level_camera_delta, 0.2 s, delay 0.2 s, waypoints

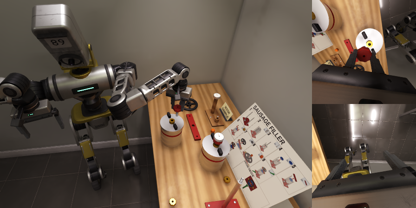R -430 529 442, 0 100 0, -93 0 -37, 110. L 99 620 654, 1 100 0, -91 1 40, 38. Base. Camera 891, -1 67 74, 100 1 0

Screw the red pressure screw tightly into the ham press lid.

R499500500 L479510505500486501488 B500500500
